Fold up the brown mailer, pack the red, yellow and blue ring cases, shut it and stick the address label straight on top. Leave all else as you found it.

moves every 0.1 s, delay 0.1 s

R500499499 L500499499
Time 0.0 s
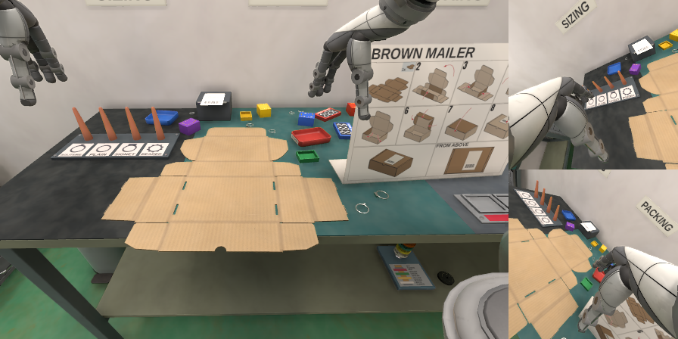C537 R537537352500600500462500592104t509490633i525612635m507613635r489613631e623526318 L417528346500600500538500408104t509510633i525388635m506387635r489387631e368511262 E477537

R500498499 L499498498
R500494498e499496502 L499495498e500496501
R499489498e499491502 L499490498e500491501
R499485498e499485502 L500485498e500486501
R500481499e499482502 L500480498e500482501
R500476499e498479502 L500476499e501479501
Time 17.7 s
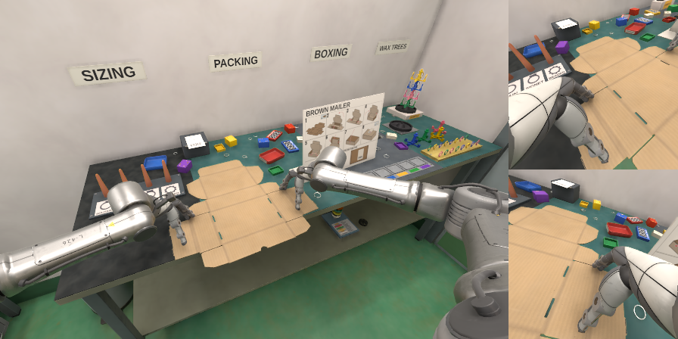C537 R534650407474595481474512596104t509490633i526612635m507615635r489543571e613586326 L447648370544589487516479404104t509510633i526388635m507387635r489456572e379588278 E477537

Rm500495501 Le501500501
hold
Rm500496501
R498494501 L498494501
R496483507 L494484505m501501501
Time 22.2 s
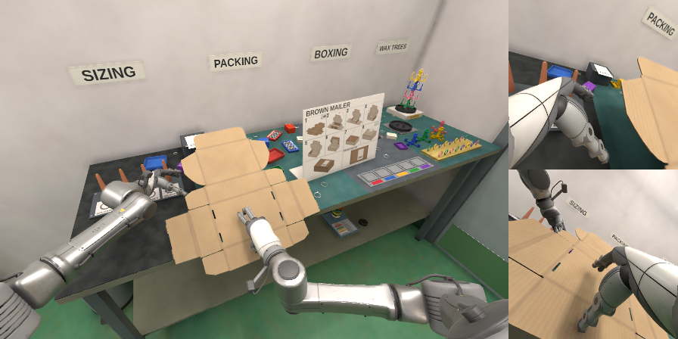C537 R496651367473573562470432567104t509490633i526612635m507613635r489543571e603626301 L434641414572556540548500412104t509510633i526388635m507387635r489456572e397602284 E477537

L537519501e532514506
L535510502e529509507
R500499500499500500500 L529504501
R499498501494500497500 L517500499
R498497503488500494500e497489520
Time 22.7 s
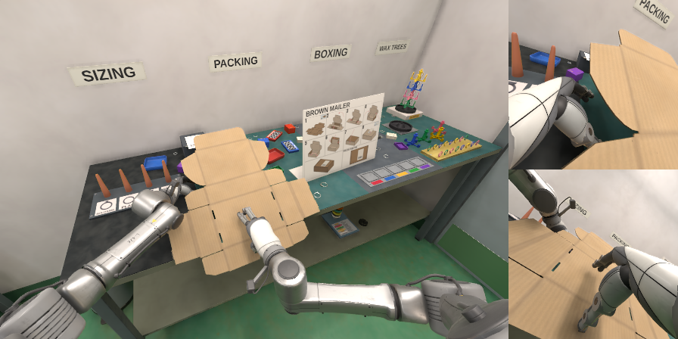C537 R496651368473575561470433568104t509490633i526612635m507613635r489543571e602626301 L451648415572556540548500412104t509510633i526388635m507387635r489456572e411610285 E477537

R497496503484500493500 L501497497
R498497503483500492500 L500497497
R498497502483499492500 L501497496
R498497502483499492500 L501497496
R497497503483500492500e489481529 L501497496
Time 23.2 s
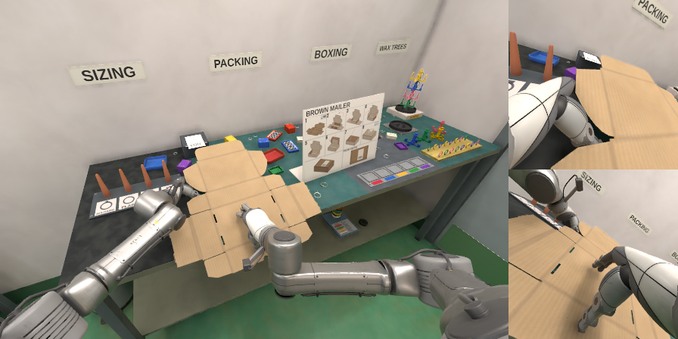C537 R495651369485593534462463585104t509490633i526612635m507613635r489543571e599618314 L452648414572556540548500412104t509510633i526388635m507387635r489456572e412612284 E477537

R496498504483501492500 L501498496
R496500504483500492500 L501499496
R497501505483500492500 L501499495
R497503505482500492500 L501498495
R497506505482500492500e483482524 L501498496
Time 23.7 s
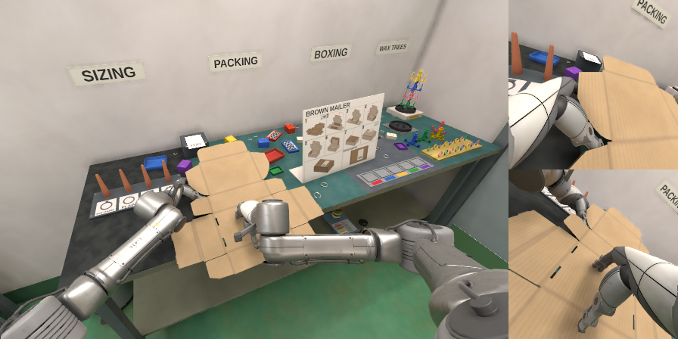C537 R494651370497600508460492591104t509490633i526612635m507612635r489543571e594611325 L452648413572556540548500412104t509508634i526387635m507387635r489456572e412613283 E477537

R497508505481500492500 L502497496t500503499
R498509504482500492500m501502501 L503496496500500499500
R499508501487500495500m501502502 L504492492500502497500
Rm502504502 L507488489501503496500t499504499
Rm502505503 L509485487500505497500t499506498
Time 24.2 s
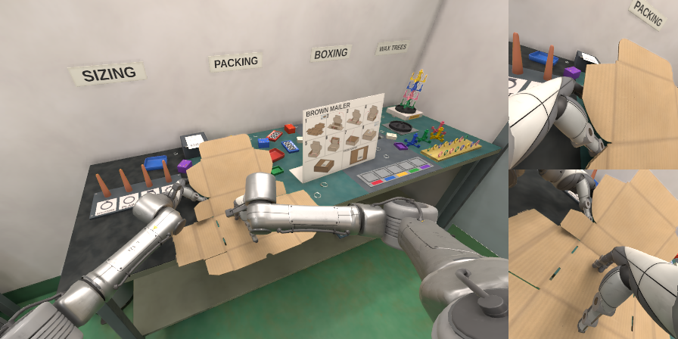C537 R493650372507599486460516590104t509490633i526612635m506610634r489543571e587603335 L454646410574554539546501411103t509506634i526387635m507387635r489456572e410615282 E477537

L510485488500506499500t499507498
Rm502506503 L506489493499505500500t499509497
L502496496t499509497
Rm503507502 Lt499510497
Rm503507501 L500500499499500499500
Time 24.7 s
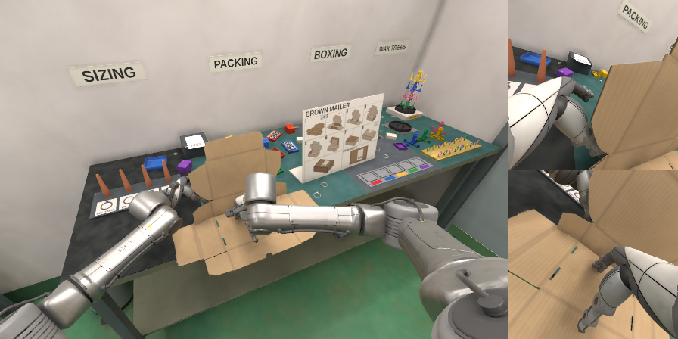C537 R493650373507599487460515590104t509490633i526612635m506610636r489543571e587603335 L457641407577553535540501409104t509507634i526387635m507387635r489456572e405613281 E477537

Rm503508501 L499500499t499510497
hold
Rm503509500 Lt499509497
Rm503510500
hold
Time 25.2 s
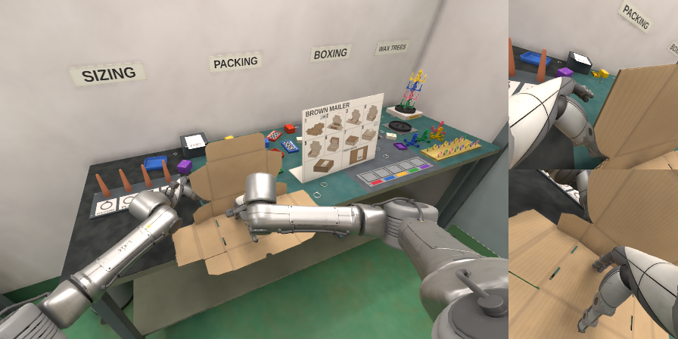C537 R493650373507599487460515591104t509490633i526612635m507610636r489543571e587603335 L457641407578553535540501409104t509510633i526387635m507387635r489456572e405613281 E477537

Rm503510500 L497504501499499500500t499508497
Rm503511500 L494510504499496500500
Rm503511499 L491515508499494501500t499506497
L491517511499494502500
Rm503512499 L491515513498495503500t500503498
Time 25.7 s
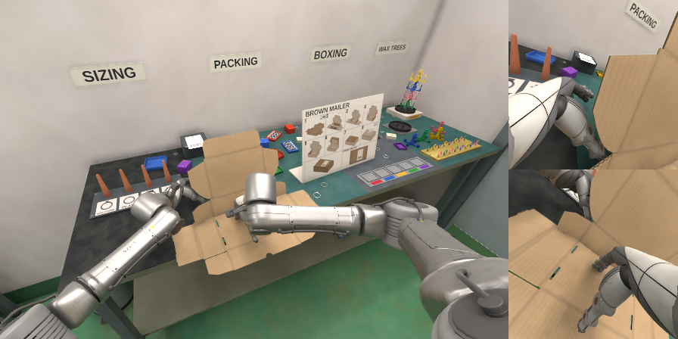C537 R493650373507599487460515591104t509490633i526612635m507611635r489543571e587603335 L454645410575554538545500411104t508514632i526387635m507387635r489456572e408615281 E477537

L491512515t500502499
R501509496497499500500 L491508514t500500501
R503503492503499502500 L494504509t500498501
R505497487509500505500m503512499 Lt500497502
R505493484513500507500m501505499 Lt500497501
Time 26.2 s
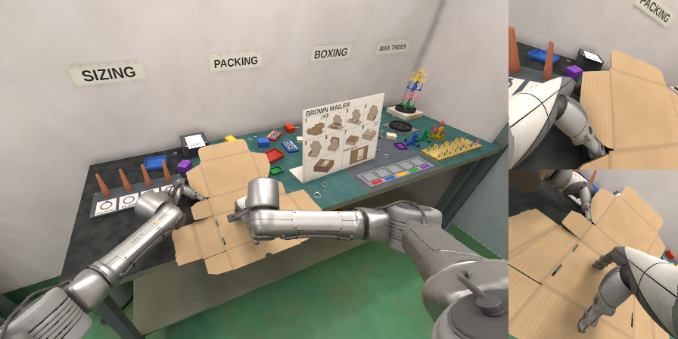C537 R494650370505600492460509591104t509490633i526612635m509621635r489543571e589604333 L451650416573556540548499412104t508515631i526387635m507387635r489456572e413611286 E477537

R505491481515500507500m498494501 Lt500496502
R505493481516500507500m497490501
R505494482516500507500
R504496482516500507500m499495500
R503496485513500506500e512512480
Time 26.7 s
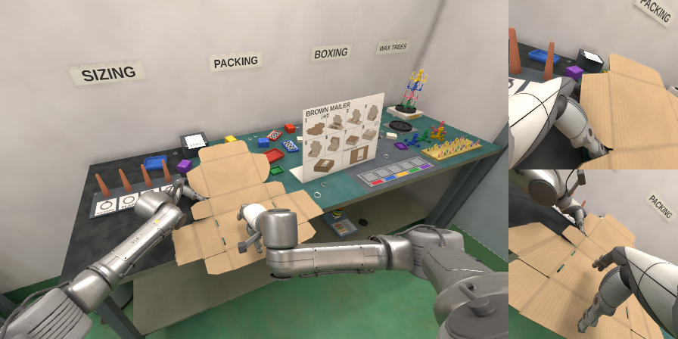C537 R497646363492598519461479589104t509490633i526612635m507614635r489543571e598611322 L451650415573556540548500413104t509510633i526387635m507387635r489456572e413611286 E477537

R502498491507500504500e507505490
hold
hold
R499499499
hold
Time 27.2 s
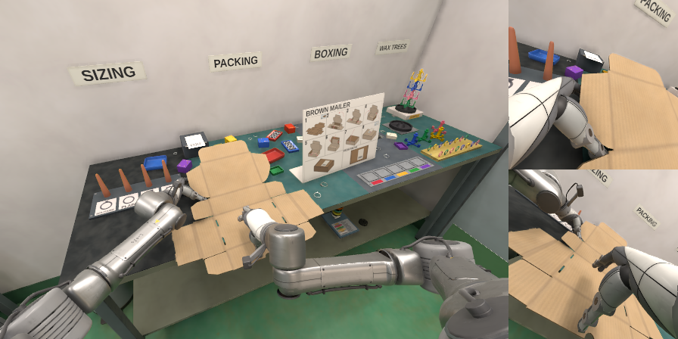C537 R497646361488595528462470587104t509490633i526612635m507613635r489543571e601614317 L451650415573556540548500413104t509510633i526387635m507387635r489456572e413611286 E477537

hold
R499498498
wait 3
Rt500499500i500502500
Rt499493498i500510496m500505498r500500505
Rt498483492i499517491m500514492r498507525
Rt497476486i499524483m500522484r497543548
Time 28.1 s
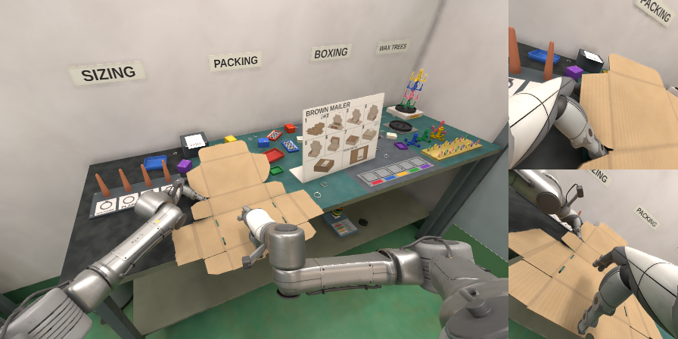C537 R497646360488595528462469587104t508486632i526617633m507615634r489543574e601614317 L451650415573556540548500413104t509510633i526387635m507387635r489456572e413611286 E477537

Rt498478484i499521482m500522482r498583538
Ri500514485m500514487r501586514
Rt499490491i500507491m500510491
Rt500496496i500503496
Rr501511493
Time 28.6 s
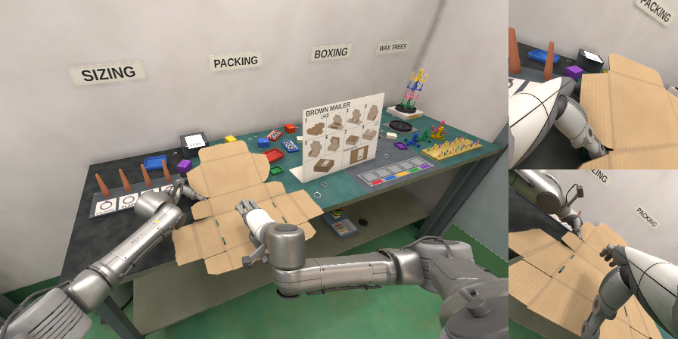C537 R497646360488595528462469587104t506462616i525642613m507641614r488634614e601614317 L451650415573556540548500413104t509510633i526387635m507387635r489456572e413611286 E477537

R501509497503500501500 Lt500500499
R505530495508501503500
R506545493509501504500r500502499e507522467
R504545495506500502500e503517475
R501537497501500500500e498511487
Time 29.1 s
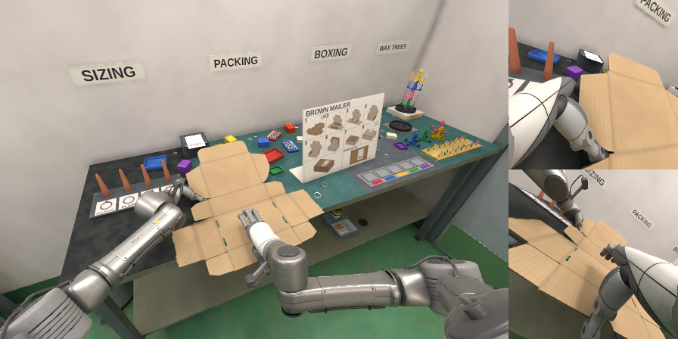C537 R499658359485592537464460584104t506461615i525643612m507643612r489643608e603620308 L451650415573556540548500413104t509510632i526387635m507387635r489456572e413612286 E477537

R500530498495500498500e496506497 Lt500499501
R500521497494500498500e496502502 L503497496
R501511498e498501502 L510494490500501500500
R501507499497500499500i501496503m500496503 L514492485501502500500
Rm500494504 L514490482501502499500t500502500e492510488
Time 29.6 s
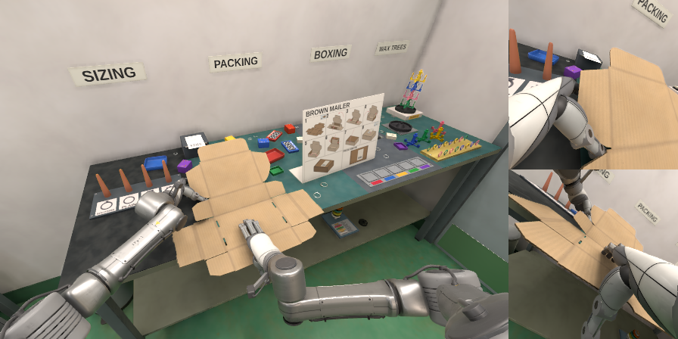C537 R499668359485593534463463585104t506461614i524646608m506647609r489645607e602623306 L453648413573556539548500412104t509508633i526387635m507387635r489456572e413613285 E477537

Ri501494505m500493505 L511487481501502498500
R500506499i500493505m500492505r500498502 L511485482501504497500t500503499
Ri500492506m500492506r500497502 L513484485500506498500t500504499
Rm500491507 L516484487499508501500
Ri501491507m500490507r499497502 L516487486499507505500t499509497
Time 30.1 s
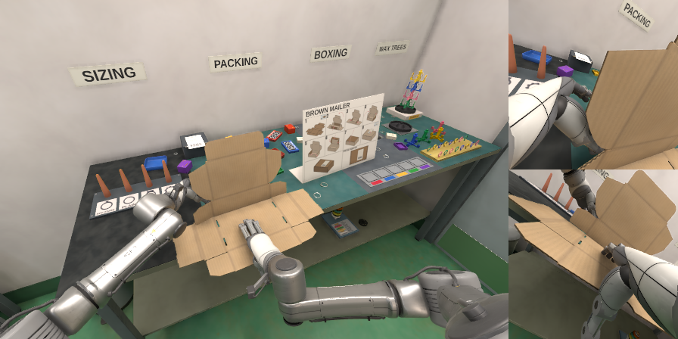C537 R499668359485592535464462585104t506461614i524646609m506647609r489644607e602623305 L460642405577554535541500409101t510504635i526388635m507387635r489456572e407616279 E477537

Ri501491507m500489507 L516491485498505508500t499510496
Ri501490507m500489507 L515497482499500511500t499511496
Rm501488507r500497502 L514503480501495513500
Ri501489508m501488508 L511509479503492515500
Rm501487508 L509514481504491515500
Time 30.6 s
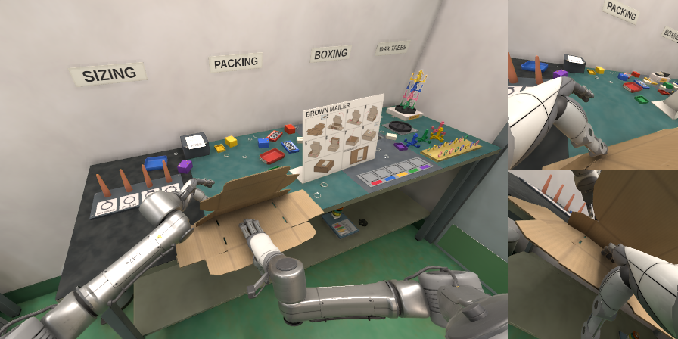C537 R499668359485592535464461585104t506461614i525644610m507645611r488642609e603624305 L467641396563569536541509409102t509506633i526387635m507387635r489456572e408621275 E477537

Ri501490507r500499501 L505512486504492513500t499508498e517520487
Ri500490507m500487507 L504515488502494511500t499507498e514514491
L504518492501496508500t499509498e512512492
Ri500489507 L502518496t498511498e510510493
Ri500489508m500486508r501500500 Lt498512498e507508494
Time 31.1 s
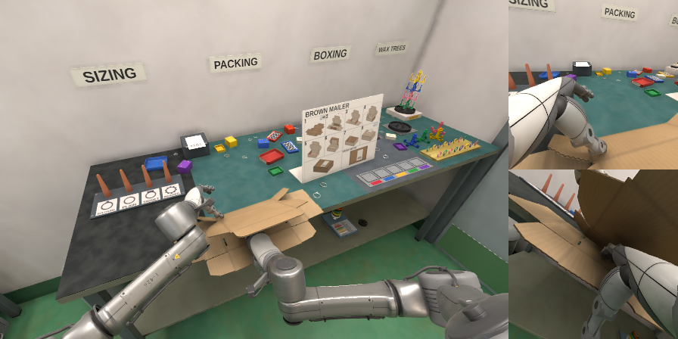C537 R499668360485592535464461585104t506461614i525643611m506645611r488642609e602624306 L468642392549576542546518413094t511497634i526388635m507387635r489456572e412625273 E477537

L500515500502499502500t498513498
hold
Rm500485507 Lt498514498
Rr499501500 L500513499t498514498
Ri501488507 Lt498513498
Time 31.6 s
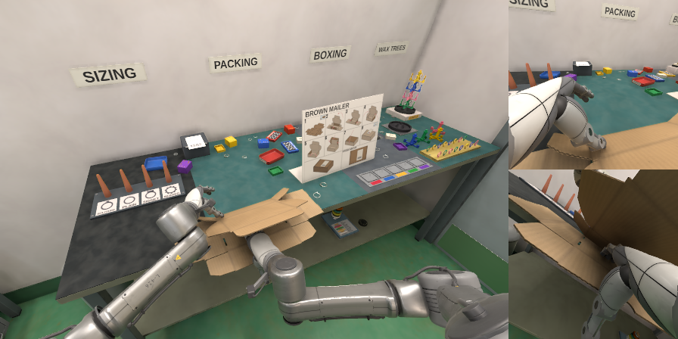C537 R499668360485592536464461585104t506461614i525643611m506644612r489642609e602624306 L468643392549576543547518414089t511493635i526388635m507387635r489456572e413626273 E477537

Rm500485507
Rm500484507 Lt498513499
hold
Ri501489508
Lt498516498
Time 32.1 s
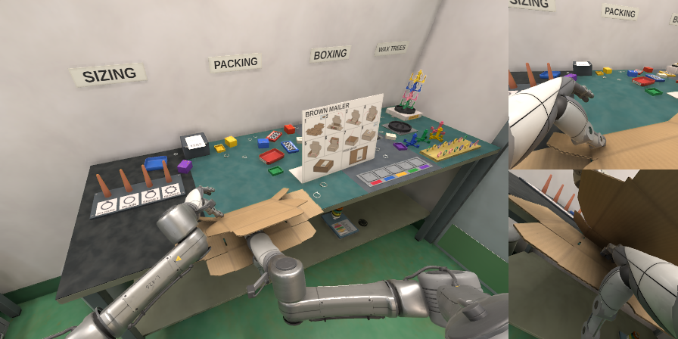C537 R499668360485592536464461585104t506461614i525642611m506644612r488643609e602624306 L468644392549576543547519414086t512490636i526388635m507387635r489456572e413626272 E477537

Lt498517497
Rm501484508 Lt497518497
hold
Ri500488507
Rm500483507
hold
Lt497518497
hold
L500509500500500500500
L496502507499503495500
L492493514498506489500t497517498
Rt500501500 L489490520497508485500
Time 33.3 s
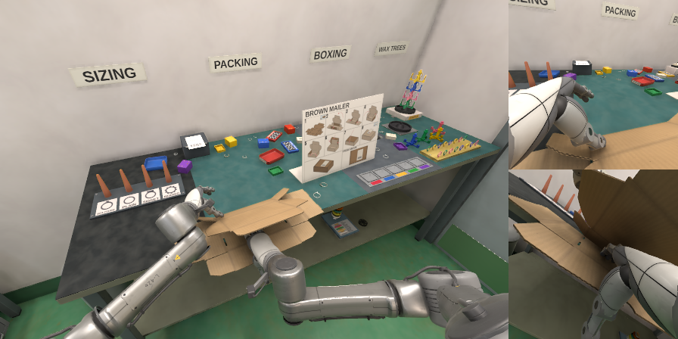C537 R499668360484592536464461585104t506460614i525642612m506643612r488643609e602624306 L467643393552575541546516413090t511493635i526388635m507387635r489456572e412625273 E477537

Rm501483508 L486491522498509484500t499509498
L483496524499507483500
R501508499 L480502524500504484500t500502499e487473518
R501506499496500498500 L480507524500502489500t500499501e494474519
R499504499497500498500 L479509522501500494500t500501501e499476519
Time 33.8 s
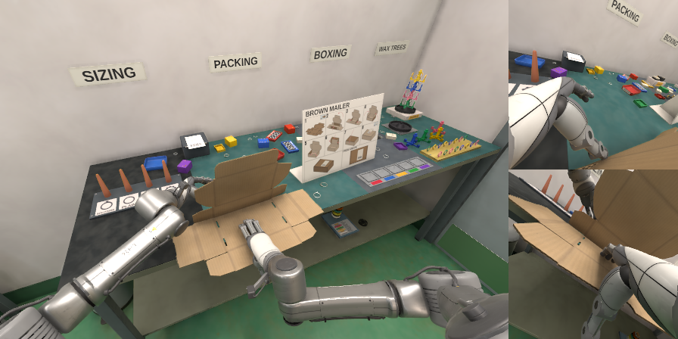C537 R499668360484592536464461585104t506461614i525642612m507643612r488643609e602624305 L462640404576558530536501407104t509507633i526388635m507387635r489456572e404613281 E477537

R489504495497500498500 L475506511t500502500e492481510
R478504491i500491506 L469501499500500500500t500503499e481485500
R470505488496500498500i501493505m501486506 L465499491e475487495
R468505486i502494504 L466499490
R468506486i503495503m503489505 L466498490500501501500
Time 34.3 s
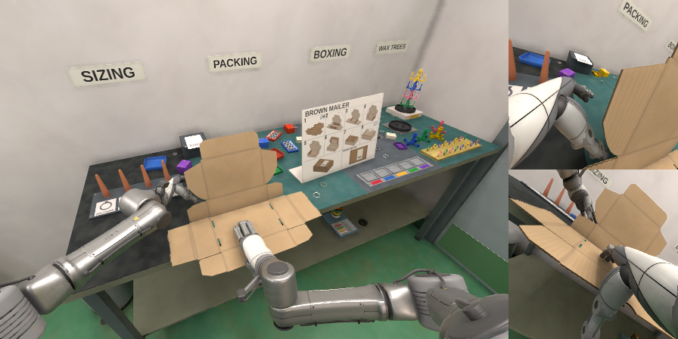C537 R492667357484591537465459584104t506461615i523639614m504639614r488643609e596627305 L449642408579553530535500406104t509509633i526388635m507387635r489456572e396604283 E477537

R470506487i503496503m504490505 L468498491
R470506487t500499499i504497502m505491504e469510506 L467498491499501501500
R469506487i504498502m505492504e469509507 L468498490499501501500
R469506487t500498499i504499501m506493504e468508506 L468497490
R470506487i503499501e469508503 L468498490499501501500
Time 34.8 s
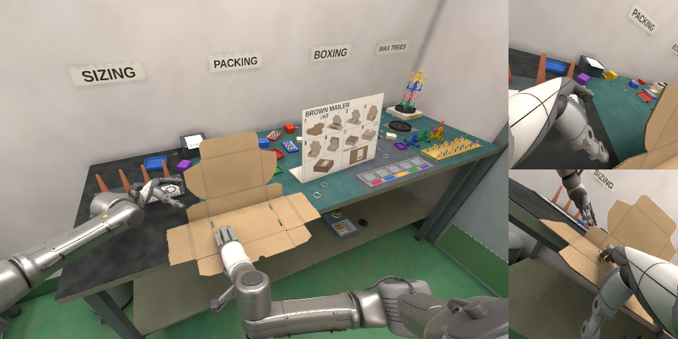C537 R476667351484591537466459585104t506461615i525639614m505639614r488643609e579635305 L430642403579555529534500406104t509510633i526388635m507387635r489456572e382591280 E477537

R470505487496499498500t500499499i502499501m506493504e468507503 L468498490
R470505488t500500499m505493504 L469497490500501501500
R470505487i501499501m505493504 L470498489500501501500
R470504487m504493504 L469498490499501501500
R470504487t500499499i501498501m504493504e469503501 L469498490499501501500
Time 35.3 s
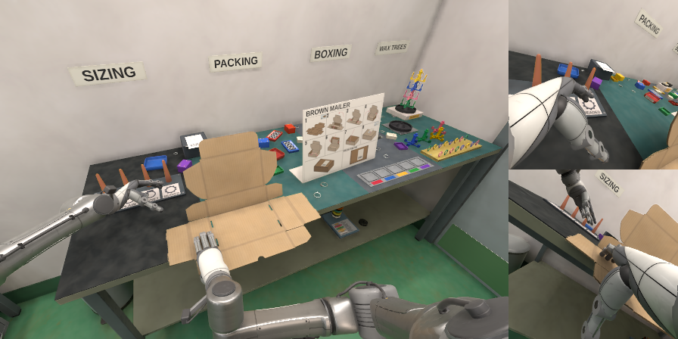C537 R463667346485592537467460585104t506462615i526642613m507641613r488643609e567639304 L415641399578556528533500406104t509510633i526388635m507387635r489456572e377590276 E477537

R471504488i501498501e469501501 L469499490
R471504488m503493504e469501500 L468498490500501501500
R473504488m503493504e471501499 L470498491
R482504491497499498500i500498501m503494504 L482499494
Ri500498501 L494499498
